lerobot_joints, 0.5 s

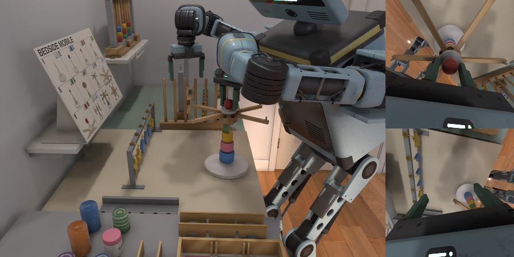R joints 148 64 -101 121 -70 97 -31, 404 -298 322, 0 0 -100, -100 3 0, 110. L joints 124 -3 -83 105 -81 95 -46, 321 -94 263, -1 0 -100, 42 -91 0, 44. Torso joints 405. Base. Camera 806 801 653, -33 -84 -43, -93 36 -1
{"right_j1.pos": 147.7, "right_j2.pos": 63.8, "right_j3.pos": -101.2, "right_j4.pos": 121.1, "right_j5.pos": -70.0, "right_j6.pos": 97.2, "right_j7.pos": -31.0, "right_grip.pos": 100, "left_j1.pos": 123.8, "left_j2.pos": -2.9, "left_j3.pos": -82.7, "left_j4.pos": 104.9, "left_j5.pos": -81.1, "left_j6.pos": 94.7, "left_j7.pos": -46.5, "left_grip.pos": 40, "t1.pos": 405.1, "forward.pos": 0.0, "left.pos": 0.0, "turn_left.pos": 0.0}

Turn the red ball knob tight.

{"right_j1.pos": 147.4, "right_j2.pos": 63.8, "right_j3.pos": -101.4, "right_j4.pos": 121.1, "right_j5.pos": -70.2, "right_j6.pos": 97.0, "right_j7.pos": -31.0, "right_grip.pos": 100, "left_j1.pos": 127.1, "left_j2.pos": -2.4, "left_j3.pos": -85.9, "left_j4.pos": 105.2, "left_j5.pos": -78.8, "left_j6.pos": 90.5, "left_j7.pos": 12.6, "left_grip.pos": 40, "t1.pos": 406.8, "forward.pos": 0.0, "left.pos": 0.1, "turn_left.pos": 0.0}
